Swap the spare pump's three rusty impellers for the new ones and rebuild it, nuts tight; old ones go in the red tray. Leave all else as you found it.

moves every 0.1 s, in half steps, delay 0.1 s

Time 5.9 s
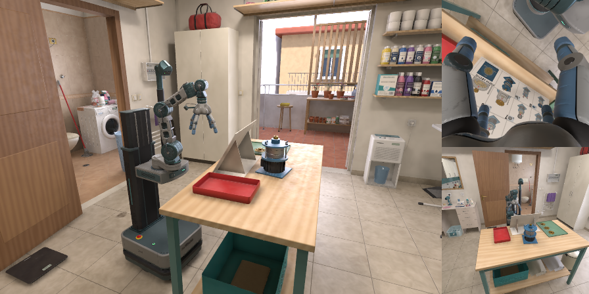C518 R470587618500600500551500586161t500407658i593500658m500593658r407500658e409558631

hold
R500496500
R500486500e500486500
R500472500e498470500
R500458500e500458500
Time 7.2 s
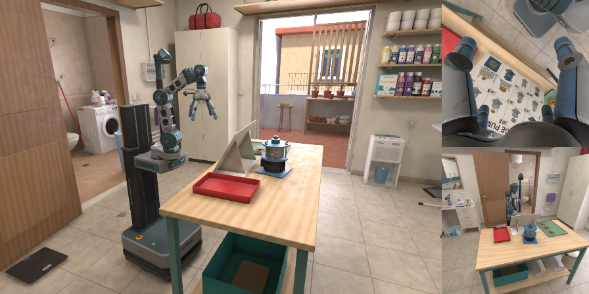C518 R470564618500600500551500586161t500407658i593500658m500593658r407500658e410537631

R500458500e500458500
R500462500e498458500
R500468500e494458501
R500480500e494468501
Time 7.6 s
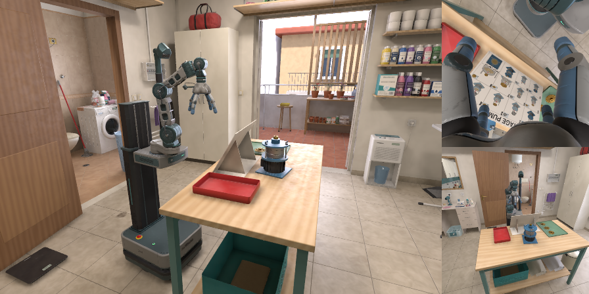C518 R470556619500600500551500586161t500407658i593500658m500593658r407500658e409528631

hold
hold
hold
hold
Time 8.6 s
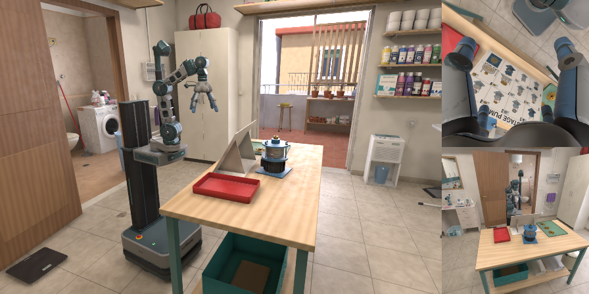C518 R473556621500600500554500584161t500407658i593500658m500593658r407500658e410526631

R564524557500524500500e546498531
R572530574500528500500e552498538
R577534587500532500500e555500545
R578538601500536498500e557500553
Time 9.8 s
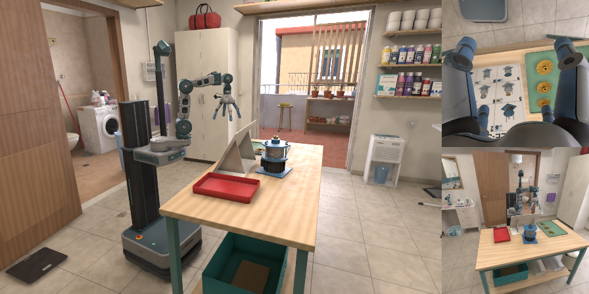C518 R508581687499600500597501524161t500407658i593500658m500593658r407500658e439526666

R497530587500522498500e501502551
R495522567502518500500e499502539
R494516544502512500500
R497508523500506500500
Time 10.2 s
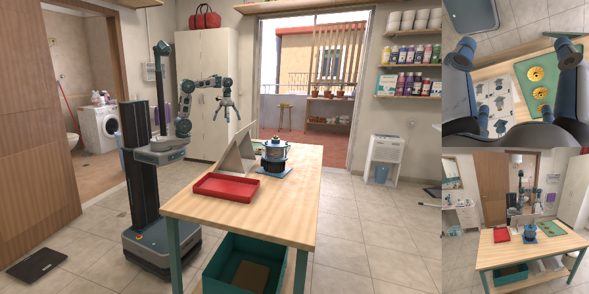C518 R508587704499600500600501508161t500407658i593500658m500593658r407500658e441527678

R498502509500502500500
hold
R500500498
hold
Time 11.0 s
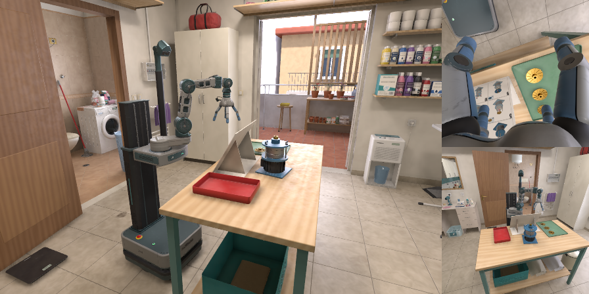C518 R507588706500600500600500506161t500407658i593500658m500593658r407500658e441527679

B529500513
B542501518
B551501523
B557501525
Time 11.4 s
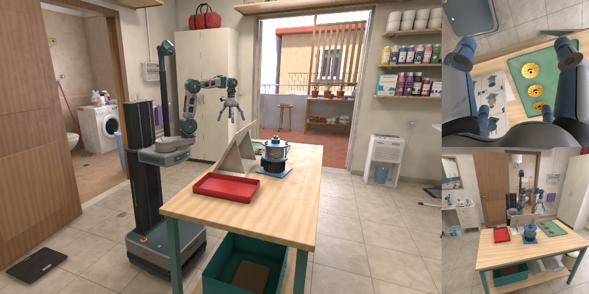C518 R518588705500600500599500511161t500407658i593500658m500593658r407500658e450527676

R500500500 B559501526
B556501526
B549501523
B540501517
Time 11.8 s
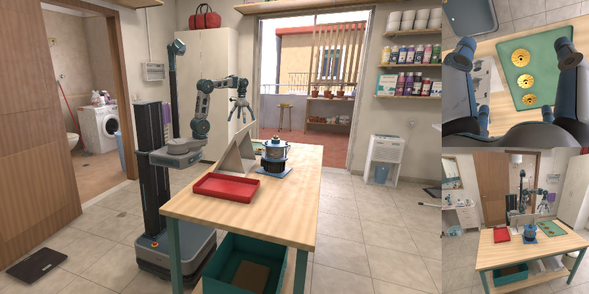C518 R537588703499600500598501518161t500407658i593500658m500593658r407500658e471527670

B528501511
B513500504
hold
R496498501
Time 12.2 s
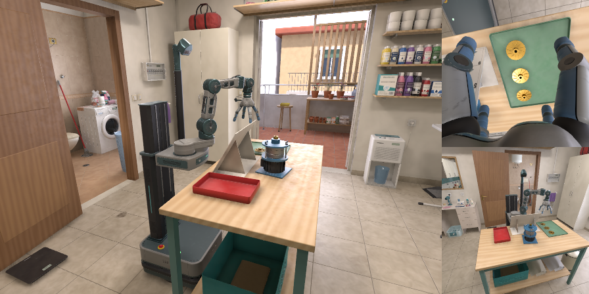C518 R544588703499600500598501521161t500407658i593500658m500593658r407500658e482527667

hold
hold
hold
R498532500t500503500i497500500m500497500r503500500
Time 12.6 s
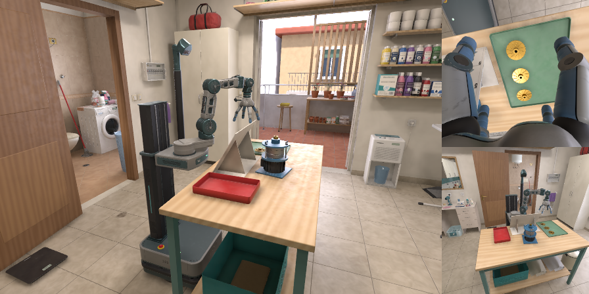C518 R544588703500600500598500521161t500407658i593500658m500593658r407500658e482527667

R500568500t500512500i488500500m500488500r512500500
R500600502
R500620502t500511500i489500500m500489500r511500500
R498624502t500511499i490500499m500490499r510500499
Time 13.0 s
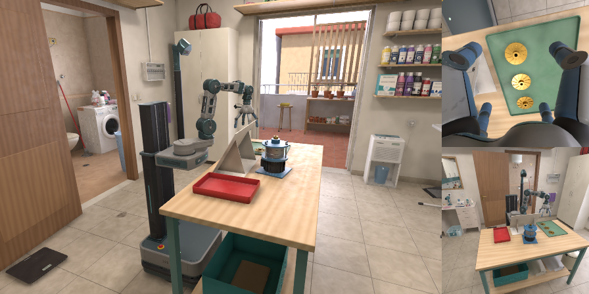C518 R544608704499600500598501521144t500419658i581500658m500582658r419500658e484527668

R498616500t500511500i489500500m500489500r511500500
R498596500t500511500i489500500m500489500r511500500
R500572500t500512500i489500500m500489500r511500500
R500538500t500512500i489500500m500489500r511500500
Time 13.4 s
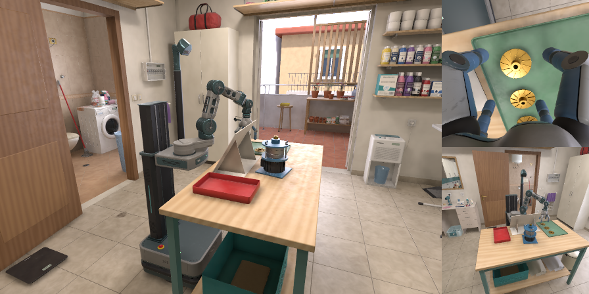C518 R544629704499600499598501521118t500433658i569500658m500569658r431500658e490529672

R500512500t500511500i489500500m500489500r511500500
Rt500512500i489500500m500489500r511500500
Rt500512500i489500500m500489500r511500500
Rt500512500i488500500m500488500r512500500
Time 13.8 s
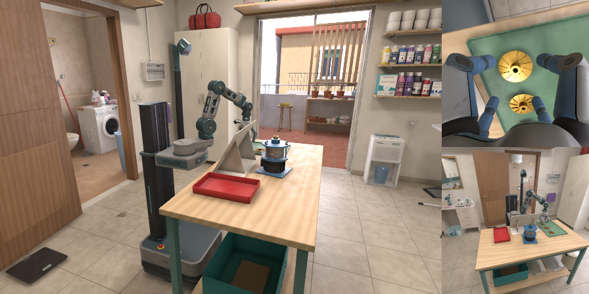C518 R544631704500600500598501521090t500448658i556500658m500557658r444500658e490529672

Rt500512500i488500500m500488500r512500500
Rt500512500i488500500m500488500r512500500
R502498498t500513500i487500500m500487500r513500500
Rt500513500i487500500m500487500r513500500
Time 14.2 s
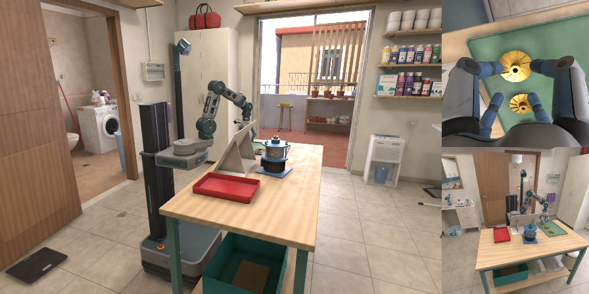C518 R544631704500600500598500521061t500463658i543500658m500543658r457500658e490529672

Rt500512500i487500500m500487500r513500500
R500500500t500506500i487500500m500487500r513500500
Rt500504499i494500498m500494498r506500498
Rt500515494i479500491m500479491r521500491
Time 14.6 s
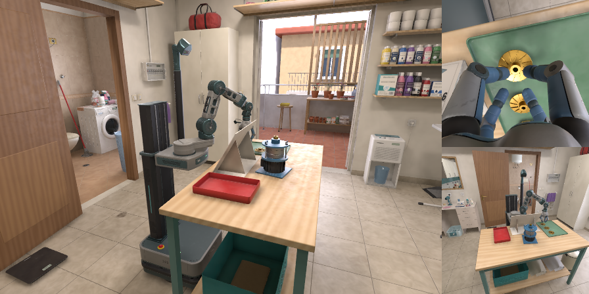C518 R544630704500600500598500521036t500474658i529500658m500529658r471500658e491529672

R500502500t500505498i493500497m500493497r507500497
R498506500t500510496i483500493m500483493r517500493
R498510500t500492503i507500504m500506504r493500504
R497514503t500493503
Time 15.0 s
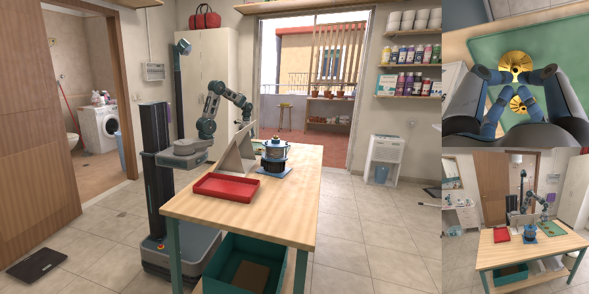C518 R544631704500600500598500521014t500483654i516500652m500516652r484500652e491529672

R495516503i510500505m500510505r490500505
R493518504
R495516503
R495514503
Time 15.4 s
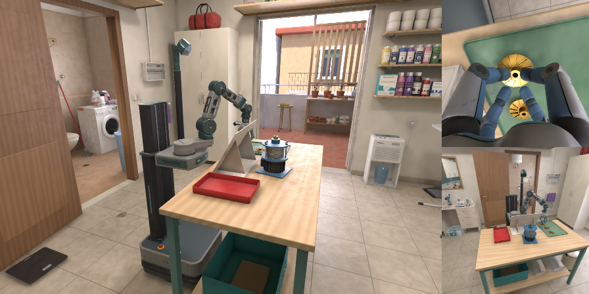C518 R543635705499600500598501521030t500475657i525500657m500524657r475500657e492530673

R497518503
R498528500
R500532500
R500520500
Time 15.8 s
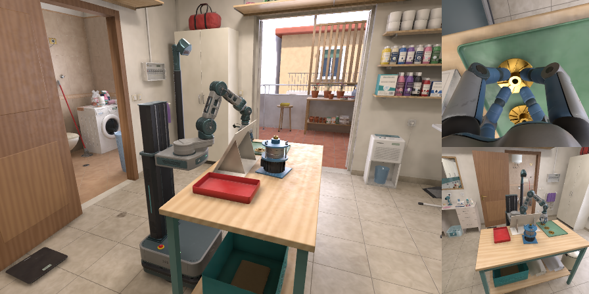C518 R542640705499600500598501521031t500475657i525500657m500525657r475500657e493531675

hold
hold
Rt500504501i496500501m500496501r504500501
Rt500504500
Rt500505500i496500500r504500500
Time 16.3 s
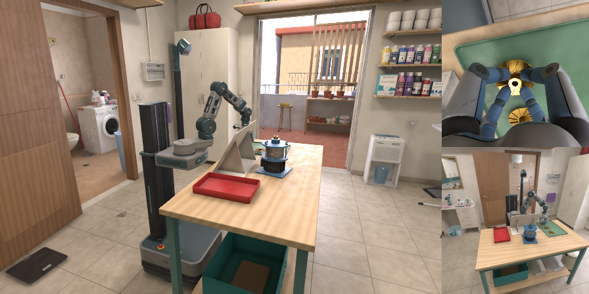C518 R542641705500600500598500521030t500476657i524500657m500524657r476500657e494531675

Rt500506500i494500500m500495500r506500500
Rt500505500i495500500m500494500r503500500
R500506498500500500500t500500499i495500500r501500500
R500506500t500503498i497500498m500496498r504500498
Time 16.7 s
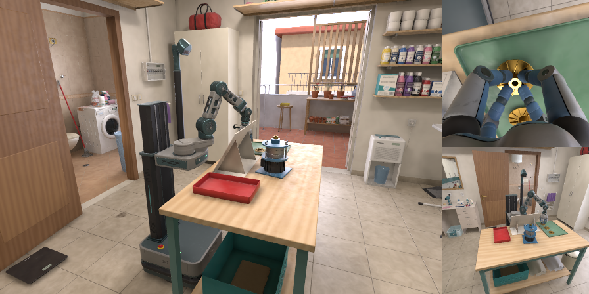C518 R542641705500600500598500521020t500481658i519500658m500520658r480500658e494531675

Rt500506497i493500496m500492496r509500496
Rt500509497i489500494m500488494r513500494
Rt500509496i488500494m500488494r514500494
R500500500r513500494
R500484500
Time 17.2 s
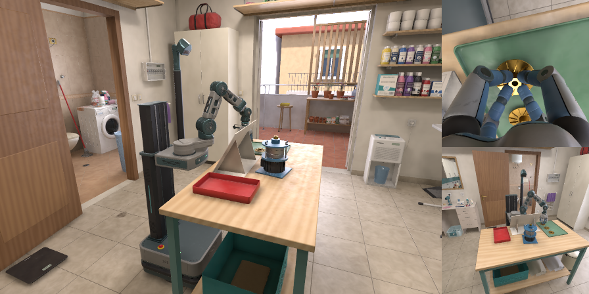C518 R542641705500600500598500521018t500482657i518500657m500518657r481500657e494531675

R504466499
R519460494
R544466484
R576470473
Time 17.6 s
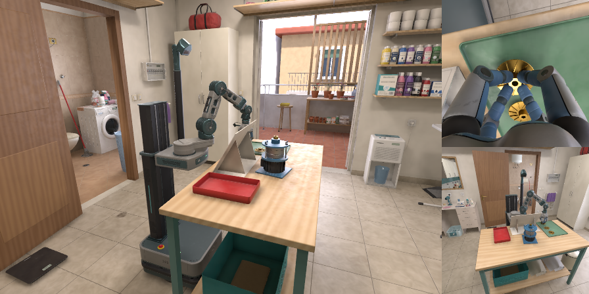C518 R544635705500600500598500521018t500482657i518500657m500518657r481500657e493530673

R598472460
R606478443
R605482431
R599486418
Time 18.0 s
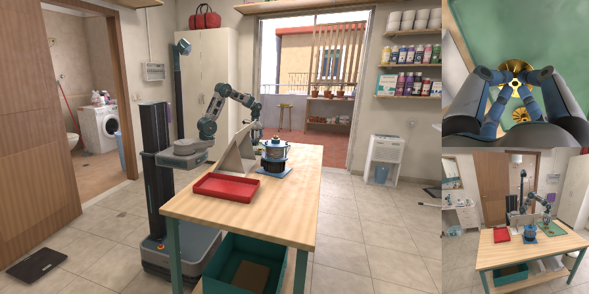C518 R563630697499600500598501521018t500482657i518500657m500518657r481500657e503534670

R588490407
R575494395
R560498386
R545504379
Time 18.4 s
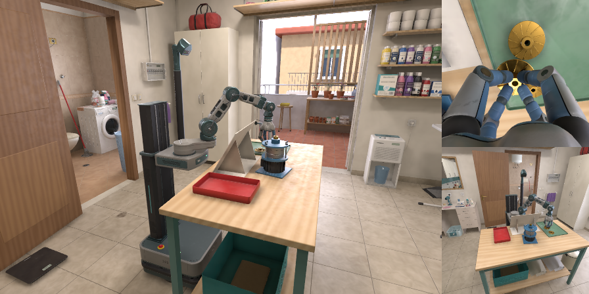C518 R582628677499600500598501521018t500482657i518500657m500518657r481500657e516540661

R532512380
R520522389
R510532408
R501544442
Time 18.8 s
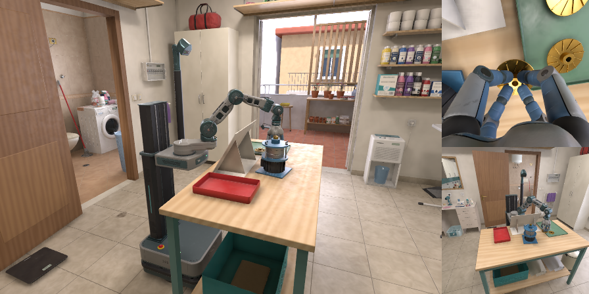C518 R590631650500600500598500521018t500482657i518500657m500518657r481500657e522543646

R500550471
R500548492
R500538498
R498520500
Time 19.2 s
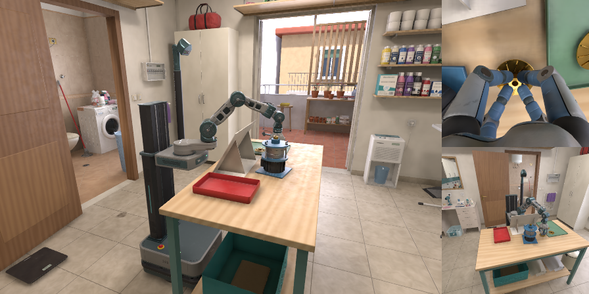C518 R590641644499600500598500521018t500482657i518500657m500518657r481500657e524545644

hold
hold
R502500500500500500500
hold
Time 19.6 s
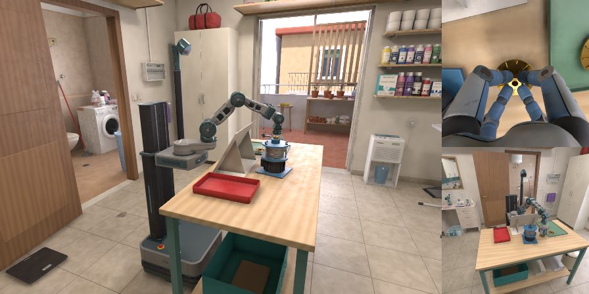C518 R590642644500600500598500521018t500482657i518500657m500518657r481500657e525546644

hold
hold
hold
R500498500
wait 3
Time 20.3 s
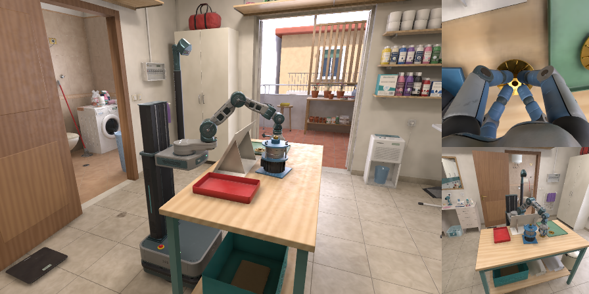C518 R590642644500600500598500521019t500481657i518500657m500518657r481500657e525546644

R500500500t500505497i492500496m500492496r508500496
Rt500501499i498500499m500498499r502500499
Rt500498500i502500500m500502500r498500500
Rt500497500i504500500m500504500r496500500
Rt500495500i505500500m500505500r495500500
hold
Rt500498500
hold
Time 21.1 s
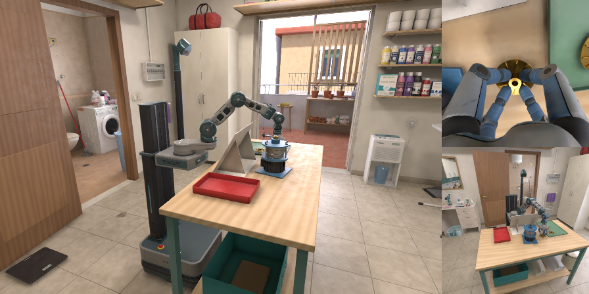C518 R590642644500600500598500521029t500476657i523500657m500524657r476500657e525546644

R500496500
R498486500
R498472500i501500500
R498460500t500499500m500501500
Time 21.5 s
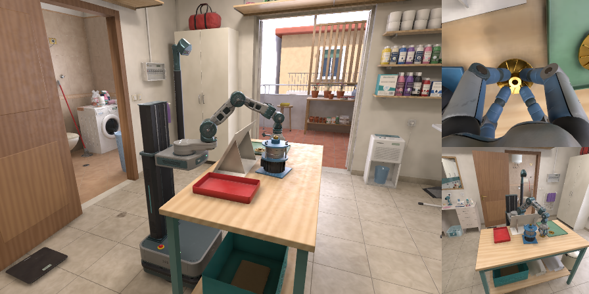C518 R590640644500600500598500521030t500476657i524500657m500524658r475500657e524545644

R500460500
R500474500
hold
hold
